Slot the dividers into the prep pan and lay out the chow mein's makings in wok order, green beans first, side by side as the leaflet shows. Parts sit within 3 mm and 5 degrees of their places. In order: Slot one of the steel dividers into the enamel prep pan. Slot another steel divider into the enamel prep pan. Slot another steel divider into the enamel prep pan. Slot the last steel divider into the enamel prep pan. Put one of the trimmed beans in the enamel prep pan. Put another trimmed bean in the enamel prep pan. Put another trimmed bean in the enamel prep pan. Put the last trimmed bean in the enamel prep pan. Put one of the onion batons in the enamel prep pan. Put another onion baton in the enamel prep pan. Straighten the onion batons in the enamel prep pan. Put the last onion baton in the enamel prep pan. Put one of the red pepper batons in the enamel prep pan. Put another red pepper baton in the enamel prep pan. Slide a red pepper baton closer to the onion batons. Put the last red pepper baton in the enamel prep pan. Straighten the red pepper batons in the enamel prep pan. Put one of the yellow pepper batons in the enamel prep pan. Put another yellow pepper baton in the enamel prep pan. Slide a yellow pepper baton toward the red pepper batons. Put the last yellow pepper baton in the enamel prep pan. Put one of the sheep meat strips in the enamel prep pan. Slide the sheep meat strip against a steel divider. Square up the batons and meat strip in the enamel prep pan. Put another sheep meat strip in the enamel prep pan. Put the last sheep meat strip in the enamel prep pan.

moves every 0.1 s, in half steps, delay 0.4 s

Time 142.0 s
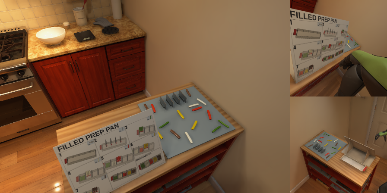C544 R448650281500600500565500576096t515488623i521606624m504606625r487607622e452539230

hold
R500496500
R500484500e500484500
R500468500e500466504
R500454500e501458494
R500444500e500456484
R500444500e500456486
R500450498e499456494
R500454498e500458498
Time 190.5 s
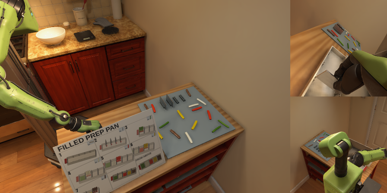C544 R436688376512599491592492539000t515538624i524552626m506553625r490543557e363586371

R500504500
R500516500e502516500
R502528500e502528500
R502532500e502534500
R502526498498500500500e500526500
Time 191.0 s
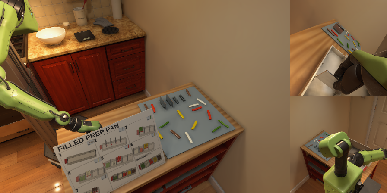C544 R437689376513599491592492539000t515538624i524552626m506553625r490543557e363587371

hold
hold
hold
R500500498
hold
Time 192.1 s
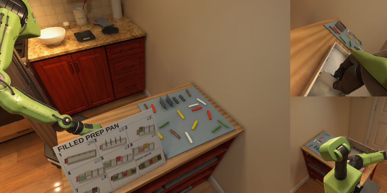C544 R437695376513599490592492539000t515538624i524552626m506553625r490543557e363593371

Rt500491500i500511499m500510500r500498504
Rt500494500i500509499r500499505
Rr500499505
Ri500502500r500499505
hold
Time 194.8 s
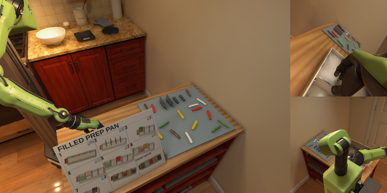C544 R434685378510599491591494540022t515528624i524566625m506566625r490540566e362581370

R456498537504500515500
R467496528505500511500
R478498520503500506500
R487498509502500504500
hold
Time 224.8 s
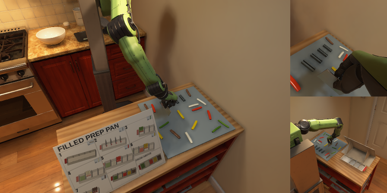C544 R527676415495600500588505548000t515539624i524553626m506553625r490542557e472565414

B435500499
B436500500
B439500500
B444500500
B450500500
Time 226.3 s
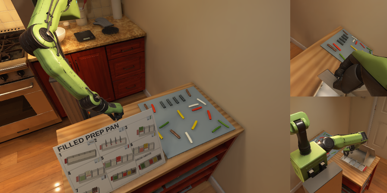C544 R461676396495600500588504548000t515539624i524553626m506553625r490543557e408566395

R507504491499502494500
R508508485497504490500
R506510479497506488500
R504512478496506485500
R504512482495504487500
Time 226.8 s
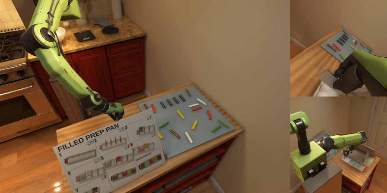C544 R461676395496600500588503548000t515539624i524552626m506553625r489543556e407567396

R503510488497504490500
R503508494
R502504498498502496500
hold
hold
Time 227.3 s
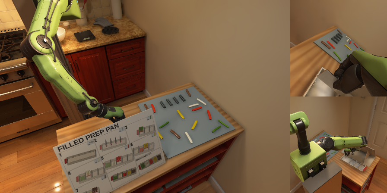C544 R463679390507600497590495544000t515539624i524552626m506553625r489543556e401575398

hold
R500504500
R500514500e500514500
R500526500e502526498
R500528500e502528498
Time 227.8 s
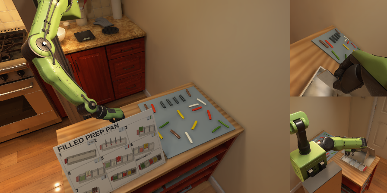C544 R464680389510599497590493543000t515539624i524552626m506553625r489543556e401576398

R500518500e502518498
Re502506498
hold
R500498502
hold
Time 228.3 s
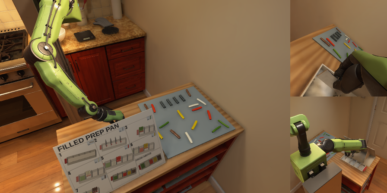C544 R463685389510599496590493543000t515539624i524552626m506553625r489543556e400581398

Rm500497499
R500502502
R502504502498500500500
R502508502496500498500
R500510504494500497500
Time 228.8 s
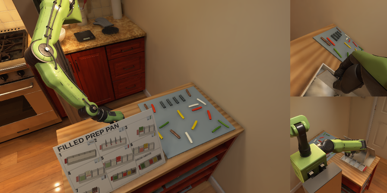C544 R464686389510599496590492543000t515539624i524552626m506553626r489543556e400581398

R500510502494500497500
R502508498496500498500
hold
hold
hold
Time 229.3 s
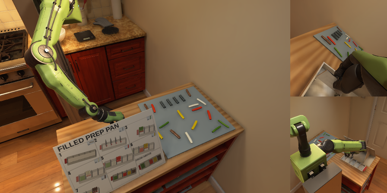C544 R464688390512599492590492543000t515539624i524552626m507553626r489543556e399584399

R500502500
R500512500e502510498
R500524500e500524500
R500532500e500532500
R500530500e500530500
R502516500
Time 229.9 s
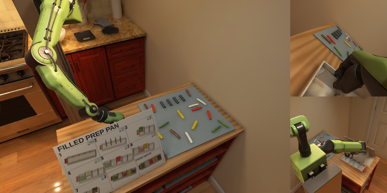C544 R464689389512599492590492543000t515539624i524552626m507553626r489543556e399585399

R500502498498500500500
R500498498
hold
hold
Rt500505499i499497499m500498499
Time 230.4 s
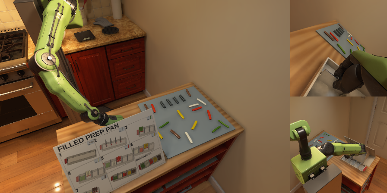C544 R464695390513599492590492543000t516539624i524552626m507553626r489543556e399591399

Rt500501500i500499500m500499500
Rt500499500i500501500m500501500
Rt500498500i500502500m500503500
R500500500t500497499i500505500m500504499
Rt500494500i500508500m500508500r500499501
Rt499492500i500510500m500509500r500499505
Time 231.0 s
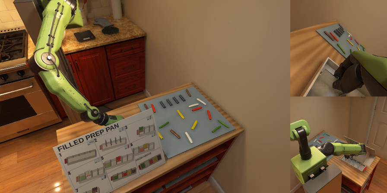C544 R464695389513599491590492543000t516538625i524553626m507554626r489543556e399591399

Rt499494500r501497507
Rr501498507
hold
Ri499500499r500500503
Rm500500499
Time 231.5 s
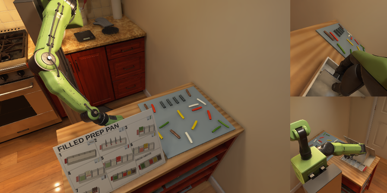C544 R464695389513599491590492543017t516531625i524562626m507563626r489542559e399591399

hold
R500500500
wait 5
R498500500
hold
hold
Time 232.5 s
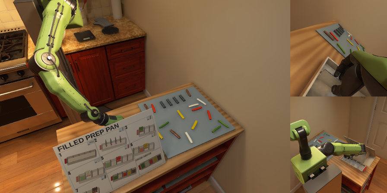C544 R464695389513599491590492543020t515529624i523564625m507565625r490540566e399591399

hold
R500496502
R500486502e500486500
R500470500e500470500
R500454500e504456498
R500446502e506446497
R498444502e507444495
R498448502e504450498
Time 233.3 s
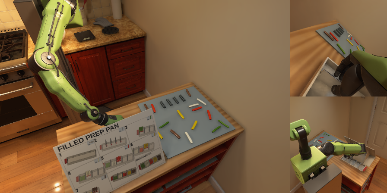C544 R464693389513599491590492543020t515529624i523564625m507565625r490540566e399588399

R498458502e498460502
R498472502e493474505
hold
hold
hold
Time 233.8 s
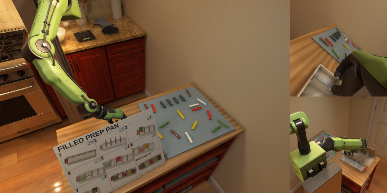C544 R464679389512599492590493543020t515529624i523564625m507565625r490540566e399574399

hold
hold
B501500500
B506500500
B515500501
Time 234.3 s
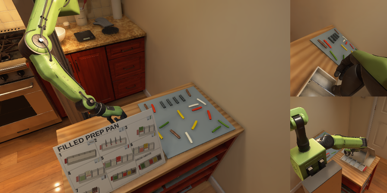C544 R464677389513599491590492543020t515529624i523564625m507565625r490540566e399573399

B524500502
B533500503
R506500503 B541500504
B548500504
B554500504
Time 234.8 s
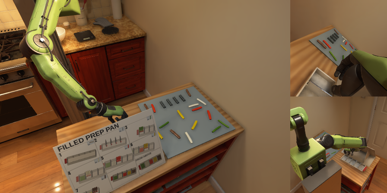C544 R467677390513599491590492543020t515529624i523564625m507565625r490540566e405573401

B560500505
B564500506
B567500506
B568501506
B568501506
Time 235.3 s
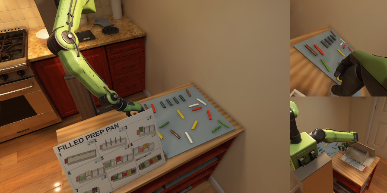C544 R490677398513599492590492544020t515529624i523564625m507565625r490540566e426573407

B568500504
B566500503
B562500505
B557500505
B552500504
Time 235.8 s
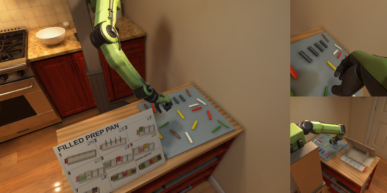C544 R532677412513599492588492546020t515529624i523564625m507565625r490540566e471573421

B545500504
B537500503
B529500502
B521500502
B511500501
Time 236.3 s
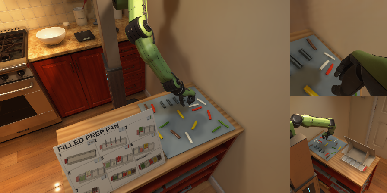C544 R565677424513599492588493547020t515529624i523564625m507565625r490540566e501573431

B503500496
B500500485
B500500475
B500500476
B500500487
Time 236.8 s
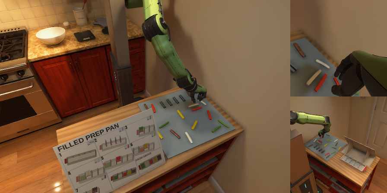C544 R577677428513599492587493548020t515529624i523564625m507565625r490540566e511573435

hold
hold
hold
hold
hold
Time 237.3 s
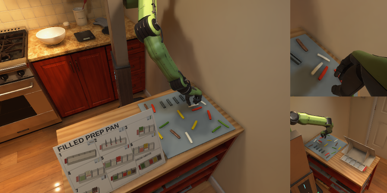C544 R569677422513599491590492543020t515529624i523564625m507565625r490540566e504573433

Rt499499500i500503501m500499500
Rt499489502i499513503m499491494
Rt499474502i497528502m498482476
Rt500465499i496533499m499479462
Rt501469497i495528496m500489459
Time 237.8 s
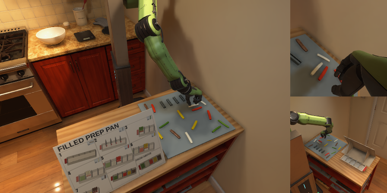C544 R569677423512599491590492543020t515529624i523564625m507565625r490540566e504573433

Rm501496476
Ri496506498m501500488
Rm500501496
Rt500502501i498500500
R502494496500498500500t500513501i499492501
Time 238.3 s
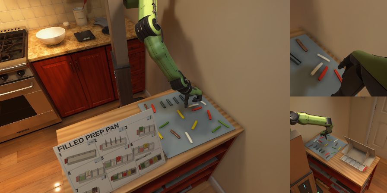C544 R569677423512599491590492543065t515492624i519603625m505543582r490540566e504573433

R507484489500496500500i500489501
R516470480502494502500t500513501i500488501
R523456472502490504500i500492499
R534440468503488506500t500504498i500490499
R542426462505486507500t500508499i500488500
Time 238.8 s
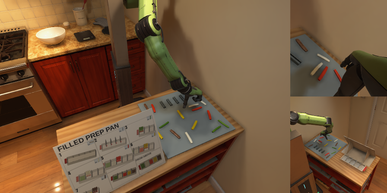C544 R569676422513599492590492544063t515494624i515600625m506544575r490540566e505572432

R549420461505488507500t500510499i500487500
R548418465505490509500t500511500i500488500
R550416467507494507500t500511500i500488500
R552414470508498505500t500510500i500495500
R551414472506500503500t500508500i500496500
